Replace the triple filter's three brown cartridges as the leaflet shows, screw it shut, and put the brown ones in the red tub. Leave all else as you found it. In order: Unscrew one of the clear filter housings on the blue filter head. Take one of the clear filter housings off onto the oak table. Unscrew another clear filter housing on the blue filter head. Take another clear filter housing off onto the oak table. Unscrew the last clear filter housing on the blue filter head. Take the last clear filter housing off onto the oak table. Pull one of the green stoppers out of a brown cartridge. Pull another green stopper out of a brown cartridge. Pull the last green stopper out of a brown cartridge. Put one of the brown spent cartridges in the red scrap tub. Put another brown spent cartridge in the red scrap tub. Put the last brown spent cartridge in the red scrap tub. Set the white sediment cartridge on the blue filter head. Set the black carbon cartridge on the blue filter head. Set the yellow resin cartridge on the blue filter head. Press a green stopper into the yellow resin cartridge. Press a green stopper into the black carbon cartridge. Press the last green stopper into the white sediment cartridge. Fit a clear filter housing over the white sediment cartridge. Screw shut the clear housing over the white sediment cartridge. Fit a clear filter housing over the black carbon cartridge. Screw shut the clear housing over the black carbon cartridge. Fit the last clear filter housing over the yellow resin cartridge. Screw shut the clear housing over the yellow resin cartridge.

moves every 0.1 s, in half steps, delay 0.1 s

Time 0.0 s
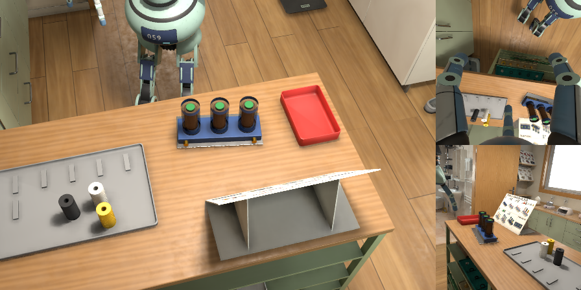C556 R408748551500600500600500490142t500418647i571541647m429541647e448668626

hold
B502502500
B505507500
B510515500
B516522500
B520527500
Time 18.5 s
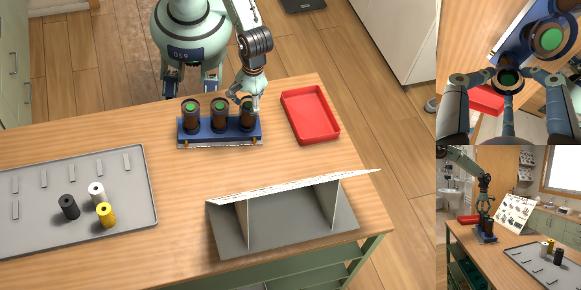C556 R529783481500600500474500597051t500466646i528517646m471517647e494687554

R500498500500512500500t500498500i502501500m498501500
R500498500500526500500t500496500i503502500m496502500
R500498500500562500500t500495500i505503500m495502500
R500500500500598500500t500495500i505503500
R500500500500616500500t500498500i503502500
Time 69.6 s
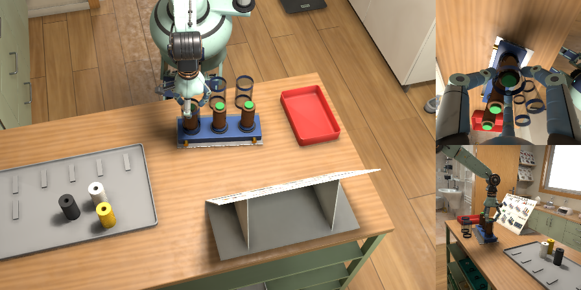C556 R484783478500600500509500600050t500468646i530516646m471517646e477684556

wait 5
Rt500512496i483492494m517492494
R500498500498504501500t500499500i499500500m501500500
R500498500498512501500t500498500i502501500m498501500
R500498500500526500500t500496500i503502500m497501500
R500498500500564500500t500495500i503503500m496502500
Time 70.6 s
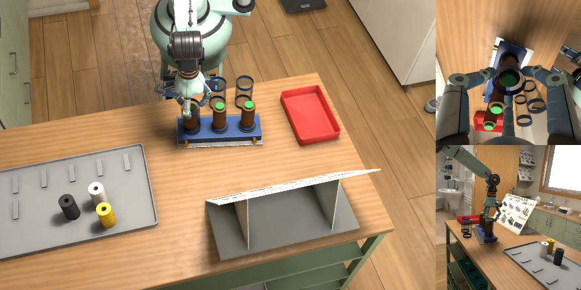C556 R484783478500600500516500599055t500466646i532517647m469518647e477683557

R501500502500600500500t500495500i503503500m496502500
R501500502499616498500i502502500m498501500
R501500502499618498500i501501500
R500500500500618500500
R500500500500620500500
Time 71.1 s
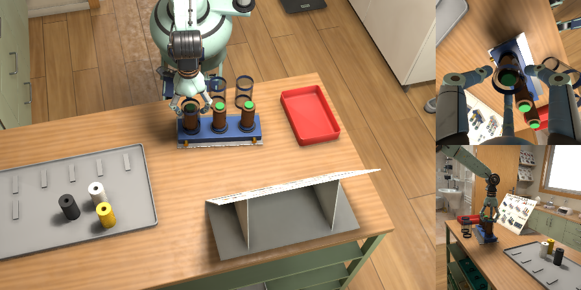C556 R484783478500600499590500544064t500461646i535520647m465520646e477683557

R500500500499620498500
R500500500499620498500
R500500500502616499500
R500500500502618499500
R500500500500618500500
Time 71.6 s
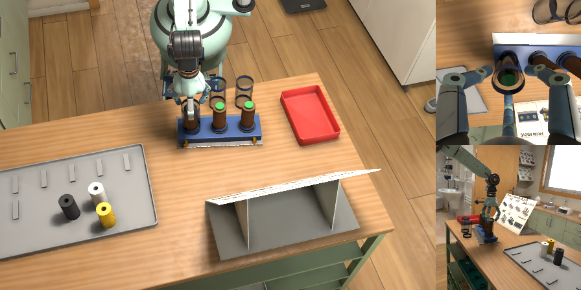C556 R484783478500600500579500439064t500460646i535520647m465520646e477683557

R500500500500620500500
R500500500499620498500
R500500500499620498500
R500500500500620500500
R500500500500618500500
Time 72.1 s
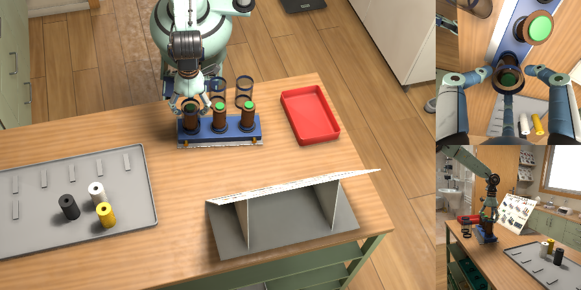C556 R484783478500600500479500402064t500460646i535520647m465520646e477683557

R500500500500618500500
R500500500500620500500
R500500500499618498500
R500500500499620498500
R500500500500618500500
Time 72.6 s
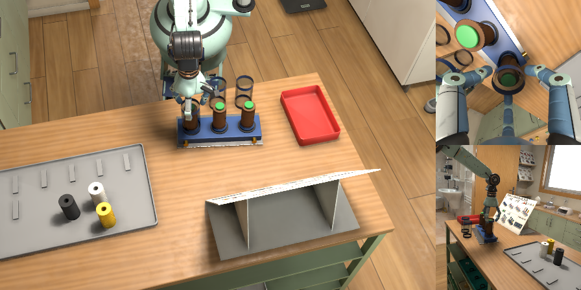C556 R484783478501600500403501476064t500460646i535520647m465520646e477683557

R500500500500618500500
R500500500500618500500
R500500500500620500500
R500500500500620500500
R500500500500610500500
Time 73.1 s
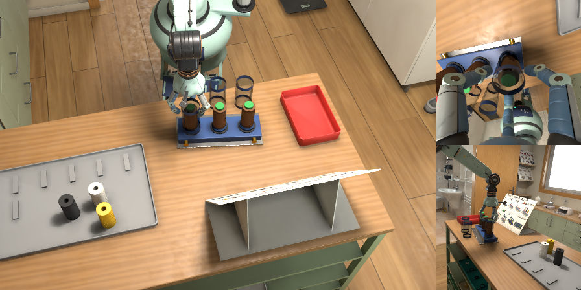C556 R484783478500600500436500577064t500460646i535520647m465520646e477683557

R500500500500570500500
hold
R500500500500504500500
hold
hold
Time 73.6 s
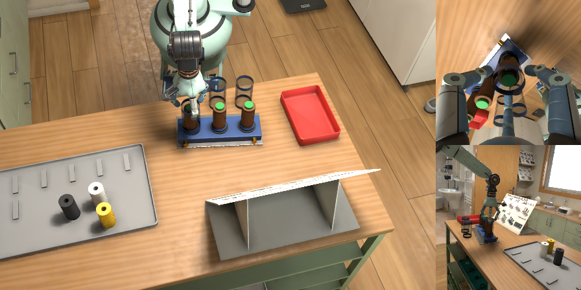C556 R484783478500600500474500596064t500460646i535520647m465520646e477683557

hold
hold
hold
R500502500
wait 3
R500500500500498500500t500511501i490494500m510494500
R500500500500494500500
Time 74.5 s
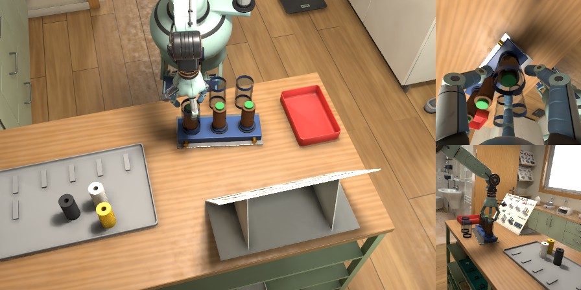C556 R484783478500600500473500596064t500461646i535520647m466520646e477683557

R500500500500488500500t500511500i490494500m510494500
R500500500500474500500t500504498i494497498m506497498
R500500500501438502500t500514494i482489492m518490492
R501500502501402502500t500523490i472483485m529484485
R501500502500384500500t500526489i469481483m533483483
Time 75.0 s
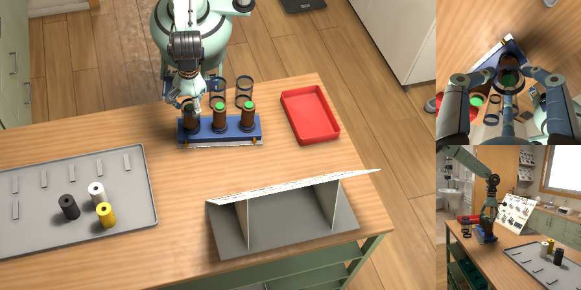C556 R484783478500600500441500581052t500467647i529517647m470516647e477683557

R500498500500382500500
R498498501500380500500
R498498501500382500500
R498498501500382500500
R500498500500380500500
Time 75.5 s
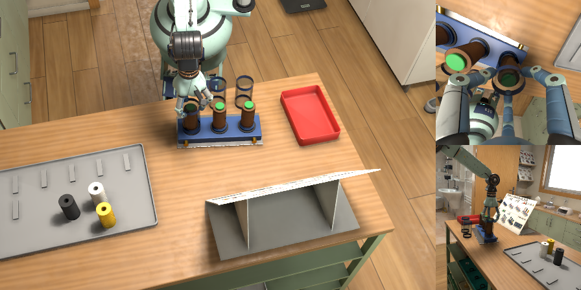C556 R484783478500600500401500483051t500467646i529517647m471516646e477683557

R500498500500380500500
R500498500500382500500
R500498500501382502500
R500498500501380502500
R500498500500380500500
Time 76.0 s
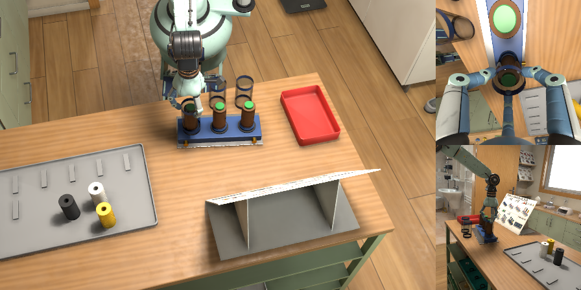C556 R484783478500600500472500404051t500468646i529517647m471516646e477683557

R500498500500380500500
R500498500501378502500
R500498500501380502500
R500498500500382500500
R502498499500382500500
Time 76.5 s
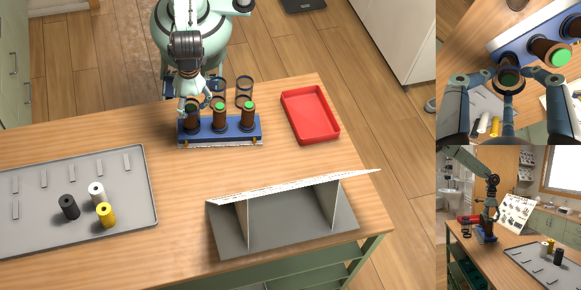C556 R484783478500600500574500433051t500468646i529517646m471516646e477683557

R502498499501380502500
R502498499501382502500
R500498500500380500500
R501498502500380500500
R501498502500382500500
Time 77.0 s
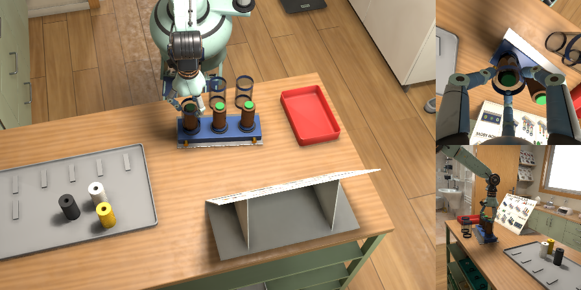C556 R484783478500600500593500538051t500468646i529517646m471516646e477683557

R501498502500382500500
R501498502498380501500
R501498502498390501500
R501498502501430502500
R501498502500476500500
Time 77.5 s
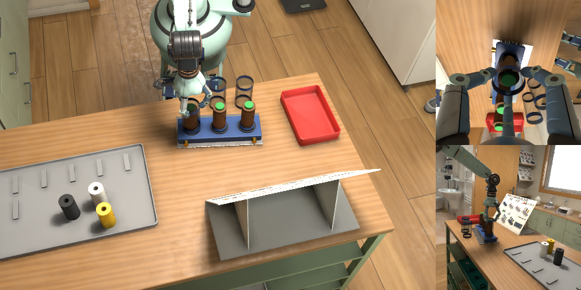C556 R484783478500600500514500599051t500467646i529517646m471516646e477683557

R501498502500496500500
hold
Rt500519493i476486489m525488489
Rt500507498i491495497m509496497
R501498502500504500500t500499500i501500500m499500500
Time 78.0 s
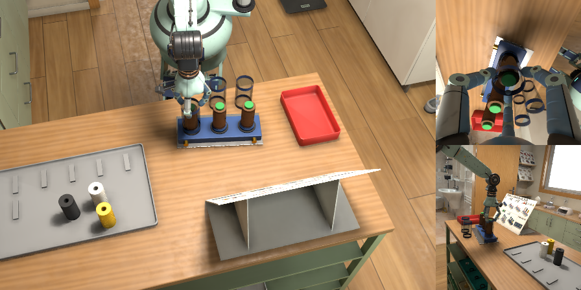C556 R484783478500600500509500600051t500467646i530517647m470517646e477683557

R501498502500514500500t500497500i502502500m497501500
R500498500500528500500t500496500i504503500m496502500
R498500501500562500500t500495500i504504500m495503500
R498500501500598500500m497502500
R500500500499616498500i501501500
